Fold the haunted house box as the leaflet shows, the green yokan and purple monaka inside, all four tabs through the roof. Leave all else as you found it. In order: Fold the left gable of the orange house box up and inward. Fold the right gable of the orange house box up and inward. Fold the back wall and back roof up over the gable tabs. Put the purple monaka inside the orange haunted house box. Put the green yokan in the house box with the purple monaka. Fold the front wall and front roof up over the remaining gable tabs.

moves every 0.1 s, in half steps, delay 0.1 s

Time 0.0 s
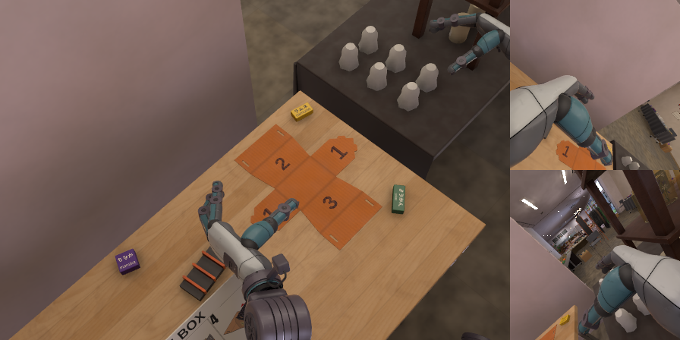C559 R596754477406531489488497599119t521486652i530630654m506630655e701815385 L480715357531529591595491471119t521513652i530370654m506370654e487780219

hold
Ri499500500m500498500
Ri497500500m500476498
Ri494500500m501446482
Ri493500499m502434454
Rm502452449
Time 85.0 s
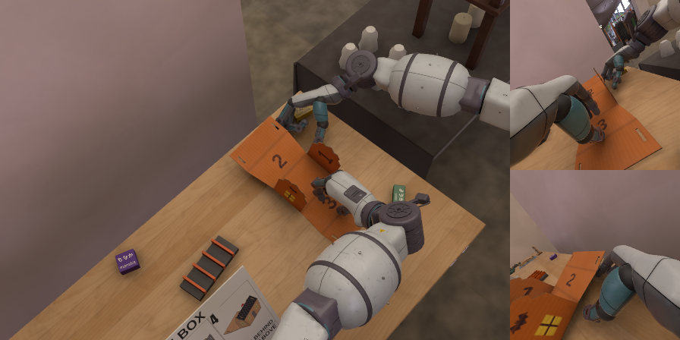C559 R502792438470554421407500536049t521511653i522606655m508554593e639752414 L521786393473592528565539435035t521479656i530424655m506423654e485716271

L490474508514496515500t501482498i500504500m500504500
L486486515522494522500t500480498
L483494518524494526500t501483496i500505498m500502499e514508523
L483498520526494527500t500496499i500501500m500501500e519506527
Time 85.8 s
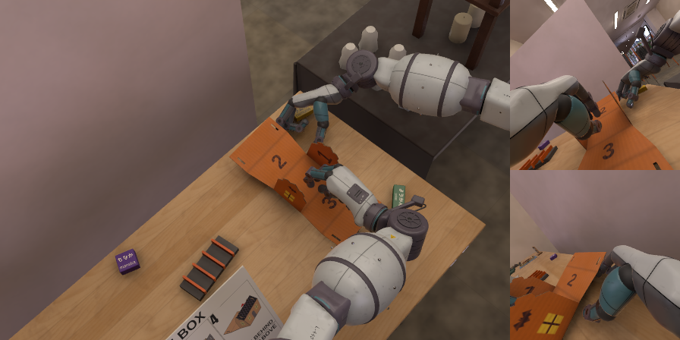C559 R502792438470554421407500536049t521511653i522606655m508554593e639752414 L512783401448572546554570452003t522454652i530431654m506428654e489723278

L478520517t500495499i500503499m500501500e500526500
Lt500502501i500499501m500499501
L502500501t500501500i500497501
Lt500504501
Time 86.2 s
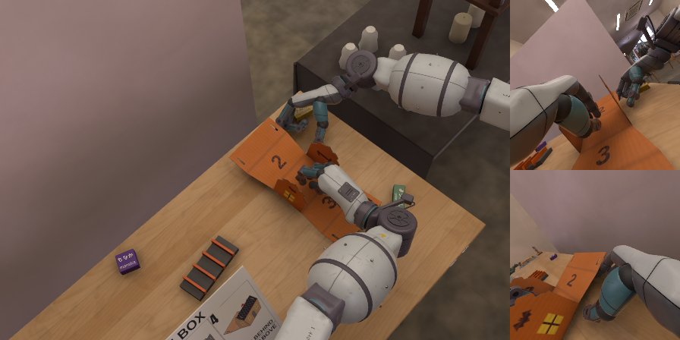C559 R502792438470554421407500536049t521511653i522606655m508554593e639752414 L510785403447571546553570453008t522456653i530428654m506427655e489726278

L498502499
hold
hold
hold
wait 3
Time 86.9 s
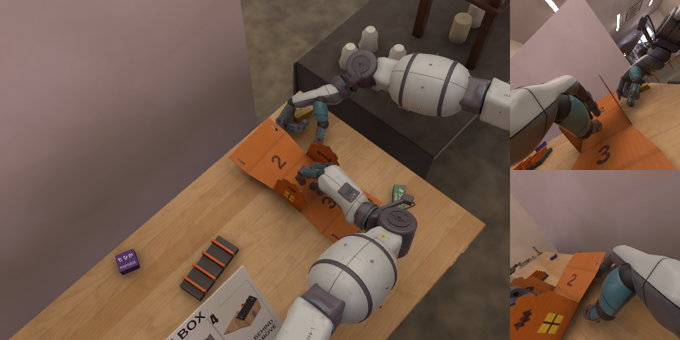C559 R502792438470554421407500536049t521511653i522606655m508554593e639752414 L509785403447571546553570453009t522457653i530427655m506427655e489726278

hold
L501502498
L501506498
L501510498
L500512500
L500512500
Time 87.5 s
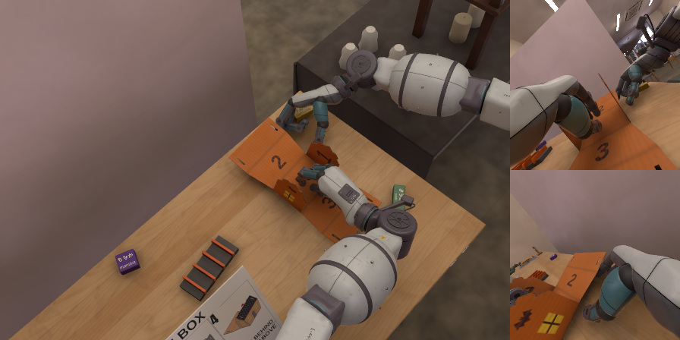C559 R502792438470554421407500536049t521511653i522606655m508554593e639752414 L510787403447571546553570453009t522457653i530427655m506427655e489728278

L500512500
L501510498500498500500
L501512498
L501512498
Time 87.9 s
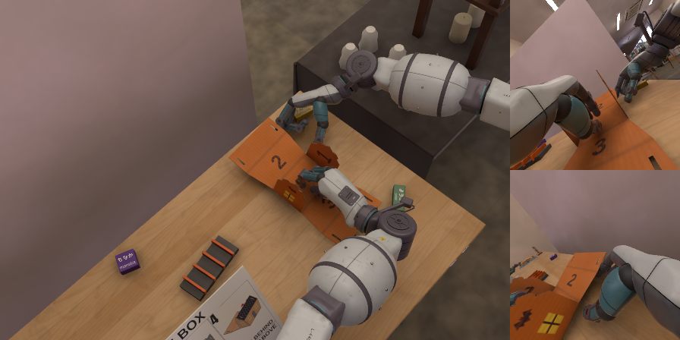C559 R502792438470554421407500536049t521511653i522606655m508554593e639752414 L510789403447571546554570454007t522455653i530427655m506427655e489729278

L500514500
L499498502
Lt499504502
Lt499505502
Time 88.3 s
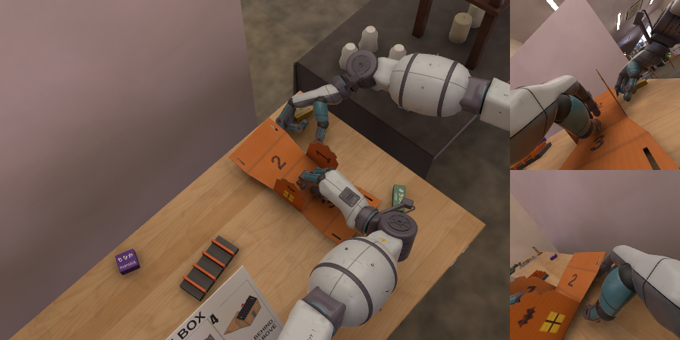C559 R502792438470554421407500536049t521511653i522606655m508554593e639752414 L510789403447571546554570454008t522456653i530427655m506427655e489730278

Lt500502501
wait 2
L500504500
L500508500t500503500
L500512500
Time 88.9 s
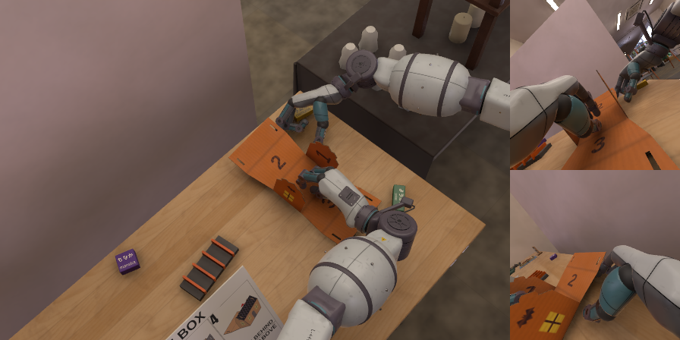C559 R502792438470554421407500536049t521511653i522606655m508554593e639752414 L510789403447571546554570454007t521455653i530427655m506427655e489730278

L499514502
L499514502t499506501
Ri499499500 L499514502t500507502
L496514502t500509503
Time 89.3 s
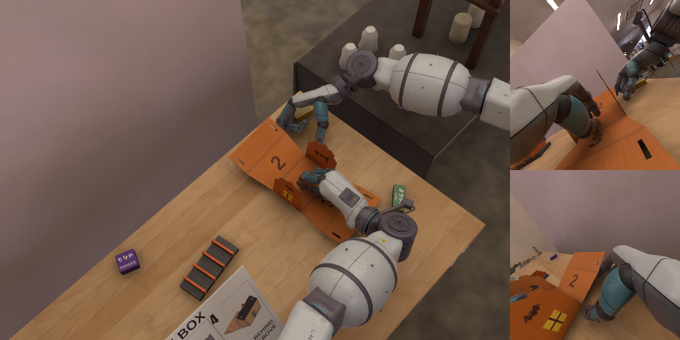C559 R502792438470554421407500536049t521511653i522606655m508554593e639752414 L510791403447571546554570454004t521452651i530427655m506427655e490732278

L496514502t500511503
L496514502t500512503
Ri501500500 Lt500513503
Lt500515504
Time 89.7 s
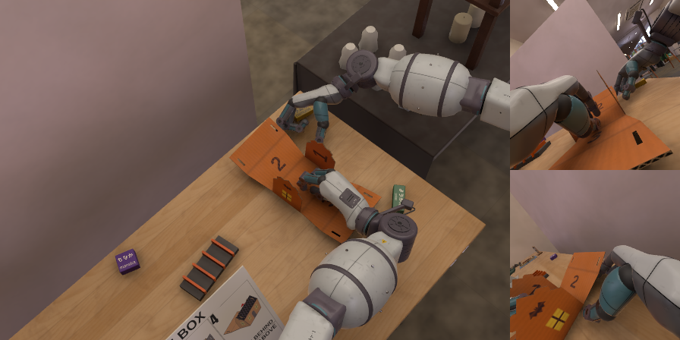C559 R502792438470554421407500536049t521511653i521605655m508554593e639752414 L510791402447571546554571454003t521451651i530427655m506427655e490732278

Lt500516504
Lt500517504
L496516502t500518504
L498518503t500518504
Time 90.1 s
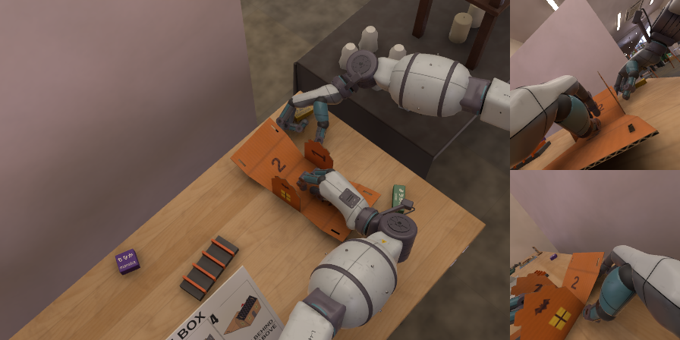C559 R502792438470554421407500536049t521511653i521605655m508554593e639752414 L510791403447571546554571454004t521452652i530427655m506427655e490732278

R498498503i501501500 Lt500520504
R497482510503500499500 L496518502
R496462514507498497500 L496520502t500522505
R499448506512498496500i500501500 Lt500523505
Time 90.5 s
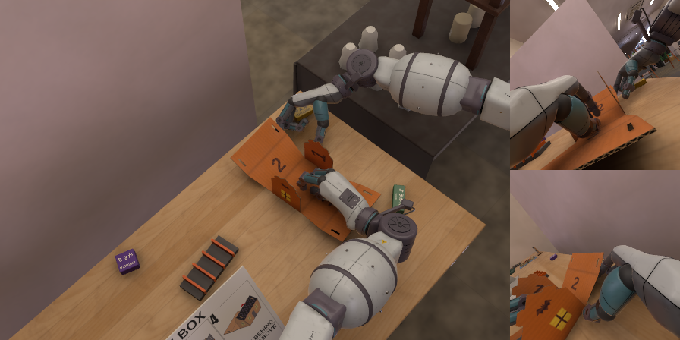C559 R502789439470555422407500536049t521511653i522605655m508554593e639750415 L510791403447571546554571454004t521451652i530427655m506427655e490732278

R502448497513498494500 Lt500524505
R508452486515500495500 Lt500525504
R514454480515500495500e535458507 Lt500526504
R518458474515500495500 Lt500527504
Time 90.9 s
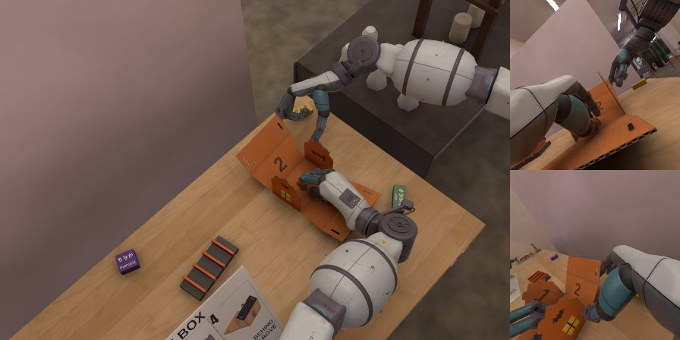C559 R504779437472563427406500535049t521511653i522606655m508554593e644743416 L510791402446571547554571454004t521452652i530427655m506427655e490732278

R520460470512498496500 Lt500528505
R524470468509498496500i500499500 Lt500529504
R527474467507500497500 Lt500529504
R526482469504500498500 Lt500530504
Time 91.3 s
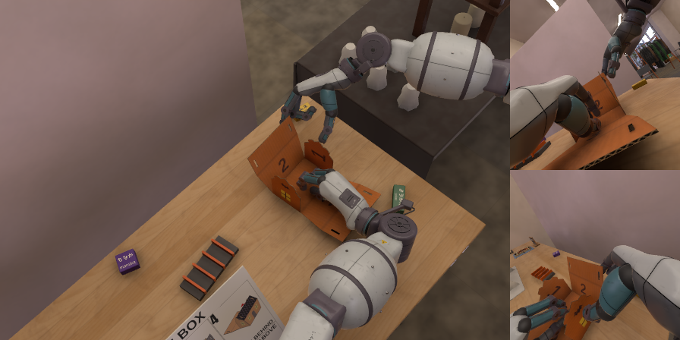C559 R509771431475570433406499535049t521511653i521606655m508554593e653737416 L510791403446570547554571454005t522453652i530427655m506427655e490732278

R523488474 Lt500531504
R520494479501498498500 L499522502
R517498482i500498500 Lt500532504
R515498486 Lt500532504
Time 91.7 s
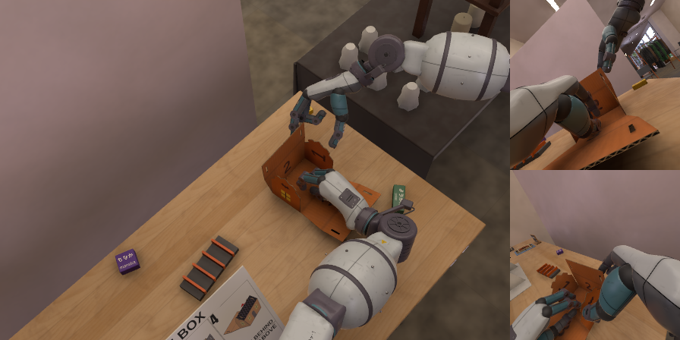C559 R514768425475572435406500535049t521511653i521606654m508554593e659736415 L510791403446570547554571454006t522454652i530427655m506427655e489732278

R515500490 L499522502t500533504
R508502495 L499520502
R503502499
Lt499533504
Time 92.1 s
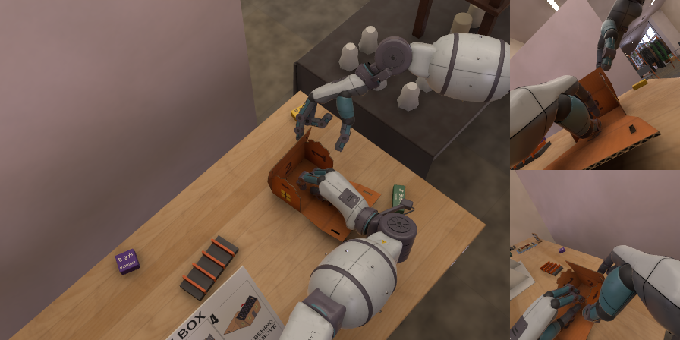C559 R516768423475571434406500535050t521511653i521607654m508554593e662735415 L510790403446570547554571455007t522455652i530427655m506427655e489732278

Ri501496500
hold
R503504499
R505506496i501496501 L501522503
R508506495i501495501 L502520501
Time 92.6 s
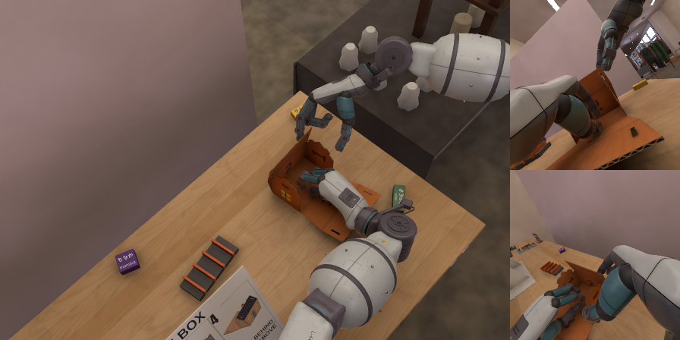C559 R517768422476571434406500535050t521510653i521607654m508554593e663735415 L510790403446570547554571455008t522455653i530427655m506427655e489732278

R508506495497500501500
R509508493
R507510492i501494500 L499522502
R507510492
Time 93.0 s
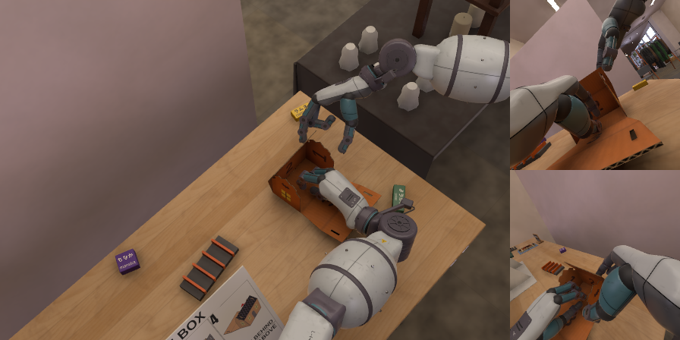C559 R518769421475571434406500535050t521510653i521607655m508554593e665735414 L510790403446570547554571455008t522456653i530427655m506427655e489732278

R506510494 L499520502
Lt499530503
R501508498
R500506500
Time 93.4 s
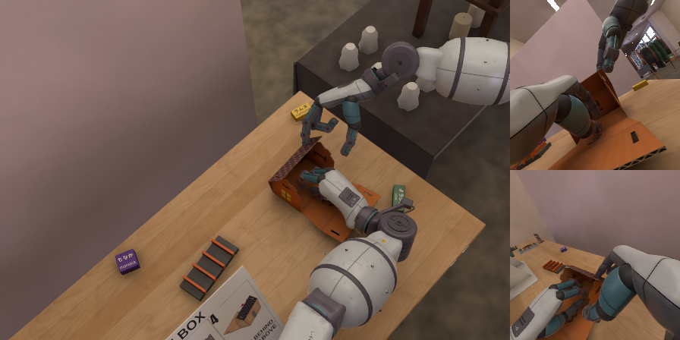C559 R519769420475571434406499535049t521510653i521606655m508554593e666735414 L510790403446570547554571454009t522457653i530427655m506427655e489732278

Lt499529503
Ri501494500
R501506498 Lt499528503
R503508499
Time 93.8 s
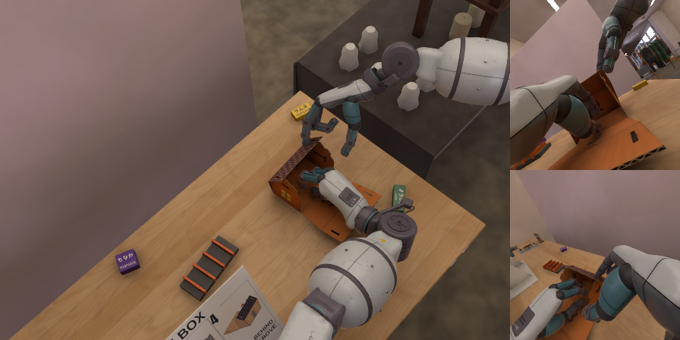C559 R519769420475571434406500535049t521510653i522605655m508554593e666735414 L510790403446570547554571454009t522457653i530427655m506427655e489732278

R503510499i500495500
Lt499527503
hold
hold
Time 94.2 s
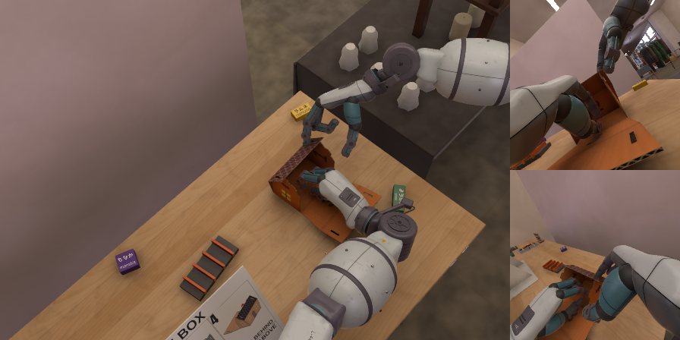C559 R520770420475571434406499535049t521510653i521606655m508554593e667735414 L510790403446570547554571454009t522457653i530427655m506427655e489732278

R493498503 Lt499526503
R489488510e489492503
R491476518e486490503
R500466528i500501500e495488501 L499518502t499526503
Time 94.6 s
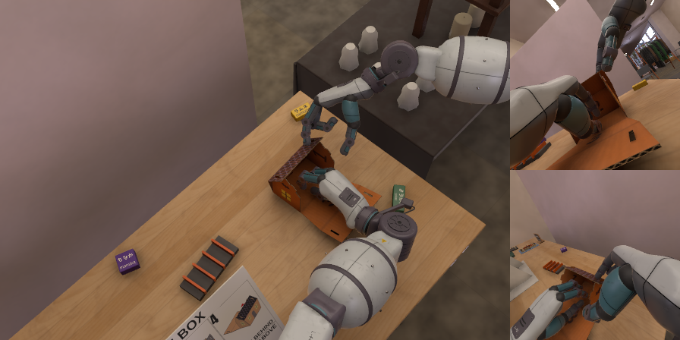C559 R519766422475571434406500535047t521510653i522601655m508554593e665734414 L510790403446570547554571454009t522457653i530427655m506427655e489732278

R513458533i500504500 L499506502t499525503
R525452536 L499494502e501486503
R538454534i500503500 L500488500e501484503
R544458528 L503488499t499519502
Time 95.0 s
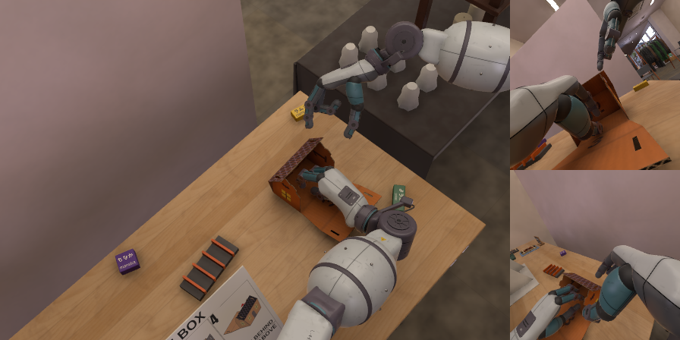C559 R525757429475571434406500535049t521510653i522605655m508554593e667732414 L510787403446571546554571454020t521468655i530427655m506427655e489729278

R539468521 L505490496t499512501
R527480514 L509488493t499506500
R515492506 L515480486t499500500
L523470481t500492499
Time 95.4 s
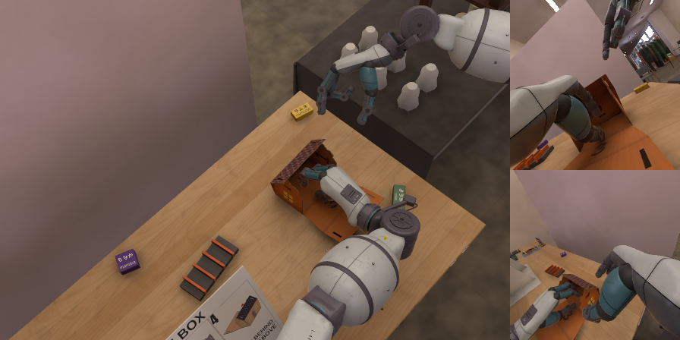C559 R530753432475571434406500535049t521510653i522605655m508554593e671730413 L511785401447571546554570453028t520476656i530427655m506427655e489728277

L529460475t501484498e496472495
R498502499 L530452474t501484498e498466496
L530440474e499460497
L528430473e499458495
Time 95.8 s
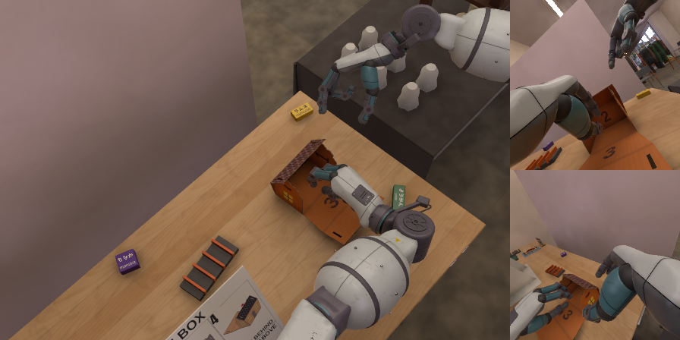C559 R529753431475571434406500535049t521510653i522605655m508554593e671730413 L517775396447571546554571454011t521459654i530427655m506427655e488722276

L520414475e494450487
L509402477e488444477
L500400472498502499500e484438465
L497400463497506498500t500501500i500498500m500499500e481438454
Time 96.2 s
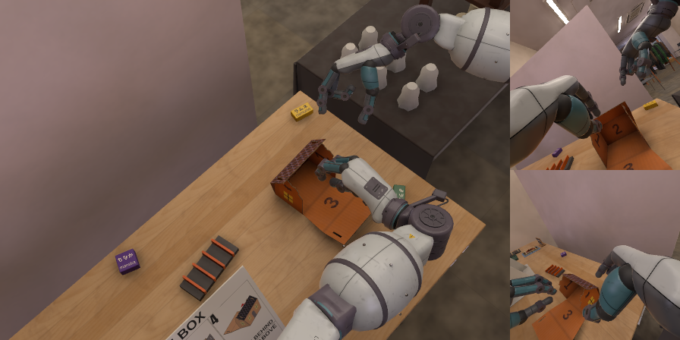C559 R529753431475570433406500535049t521510653i522605655m508554593e671730413 L520756391447571546554570453009t521457654i530427655m506427655e486711271

L494404452495510497500t500503500i500496500m500497500e472436434
L491406445493512496500i500497500e467442422
L489406440491514495500e467444411
L490406438492516493500e470448405
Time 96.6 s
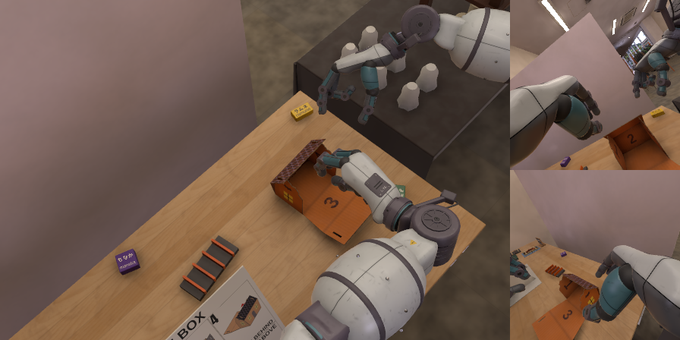C559 R529753431475570434406500535049t521510653i522605655m508554593e671730413 L519734378454575547551566445015t521460654i530424654m506424655e480698256

L490410438494516494500e474452403
L489406440494516494500e481448403
L489406440492514493500e484452402
L490406438492514493500e489456402
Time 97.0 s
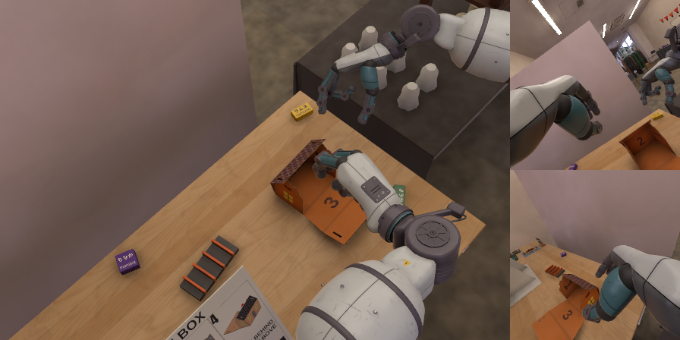C559 R529753431475570434406500535049t521510653i522605655m508554593e671730413 L517715366462579548547561436016t521460654i530424654m506424655e476688236

L490410438492516493500e491464402
L489406440494516494500e496464402
L489408440494516494500e500470407
L491416445494514494500e503476418
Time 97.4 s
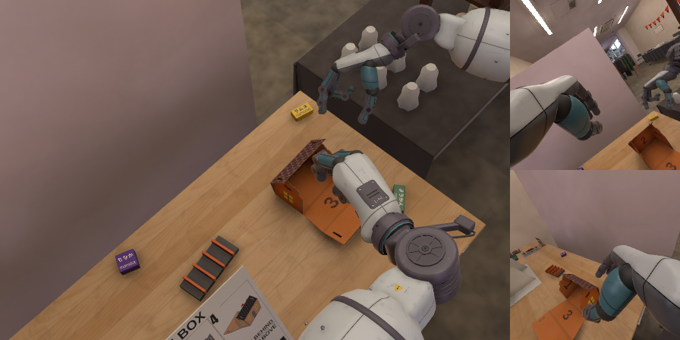C559 R529753431475570434406500535049t521510653i522605655m508554593e671730413 L516699355469582549542558430016t521460654i530424654m506424655e475681217

L493444465496510495500e505484449
hold
hold
hold
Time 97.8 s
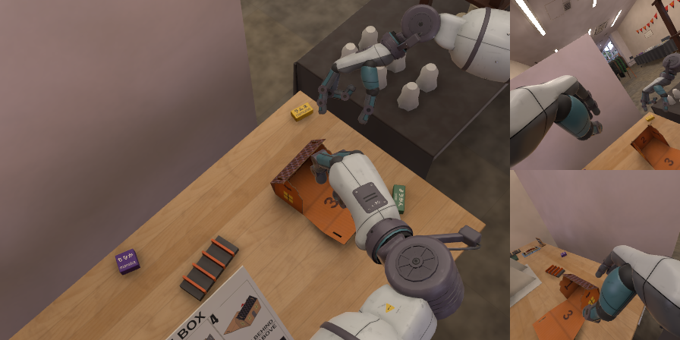C559 R529753431475571434406500535049t521510653i522605655m508554593e671730413 L516692350473583548540555427016t521460654i530424654m506424655e475679210

hold
hold
L501500498
hold
